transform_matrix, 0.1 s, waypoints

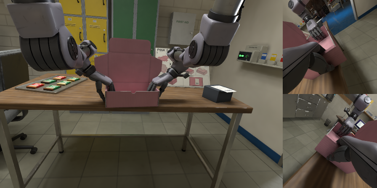R 443 -156 825, -2 11 -99, -17 98 11, 7, tips 16 51 123, 23 73 125, 5 73 124, -13 71 121, -34 76 109. L 412 106 827, 0 -8 -100, -15 99 -7, 5, tips 15 -40 125, 22 -59 125, 5 -61 125, -12 -62 122, -31 -63 110. Base. Camera -268 18 1097, 94 -12 -33, -10 -99 6
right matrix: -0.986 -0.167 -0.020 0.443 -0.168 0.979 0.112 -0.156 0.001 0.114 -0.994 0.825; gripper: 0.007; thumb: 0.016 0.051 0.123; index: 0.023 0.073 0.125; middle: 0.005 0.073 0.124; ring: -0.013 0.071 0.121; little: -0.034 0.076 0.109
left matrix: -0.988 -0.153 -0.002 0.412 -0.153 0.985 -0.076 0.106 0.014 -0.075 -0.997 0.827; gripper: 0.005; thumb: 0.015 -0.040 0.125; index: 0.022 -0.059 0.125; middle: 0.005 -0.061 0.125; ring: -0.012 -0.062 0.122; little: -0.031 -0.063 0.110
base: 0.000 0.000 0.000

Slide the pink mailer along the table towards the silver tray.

right matrix: -0.986 -0.163 -0.022 0.444 -0.165 0.979 0.118 -0.155 0.003 0.120 -0.993 0.825; gripper: 0.000; thumb: 0.017 0.060 0.119; index: 0.023 0.069 0.124; ring: -0.013 0.069 0.122; little: -0.036 0.075 0.109
left matrix: -0.988 -0.156 -0.002 0.414 -0.155 0.985 -0.077 0.106 0.014 -0.076 -0.997 0.828; gripper: 0.000; thumb: 0.017 -0.054 0.119; index: 0.021 -0.053 0.123; middle: 0.005 -0.057 0.123; ring: -0.012 -0.059 0.121; little: -0.031 -0.061 0.110
